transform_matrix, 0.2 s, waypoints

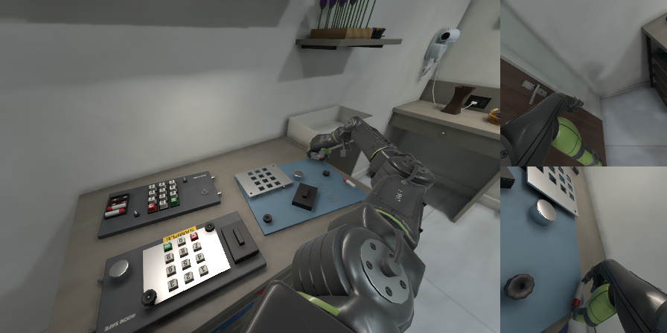R 237 -827 28, 10 -39 -92, 97 23 0, 30, tips 15 15 124, 15 76 125, 6 44 71, -10 41 62, -21 39 56. L 384 443 227, 0 0 -100, -100 0 0, 96, tips 15 12 123, 21 -106 124, 4 -106 125, -13 -107 122, -28 -104 102. Base. Head -54 35. Camera 70 -73 476, 48 -66 -58, -81 -58 0
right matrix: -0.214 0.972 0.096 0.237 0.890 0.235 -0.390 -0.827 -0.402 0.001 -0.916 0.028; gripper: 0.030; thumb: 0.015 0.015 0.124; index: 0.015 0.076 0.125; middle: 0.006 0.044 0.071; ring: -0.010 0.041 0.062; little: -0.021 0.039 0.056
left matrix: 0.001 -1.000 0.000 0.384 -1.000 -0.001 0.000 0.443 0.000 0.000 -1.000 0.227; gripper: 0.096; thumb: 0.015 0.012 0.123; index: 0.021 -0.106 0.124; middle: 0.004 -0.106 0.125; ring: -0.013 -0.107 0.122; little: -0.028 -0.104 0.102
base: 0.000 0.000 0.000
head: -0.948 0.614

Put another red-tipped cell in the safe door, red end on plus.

right matrix: -0.218 0.971 0.098 0.240 0.889 0.239 -0.389 -0.823 -0.402 0.002 -0.916 0.049; gripper: 0.015; thumb: 0.016 0.026 0.123; index: 0.016 0.065 0.124; middle: 0.006 0.044 0.068; ring: -0.010 0.041 0.060; little: -0.021 0.039 0.054
left matrix: 0.000 -1.000 -0.001 0.384 -1.000 0.000 -0.001 0.443 0.001 0.001 -1.000 0.227
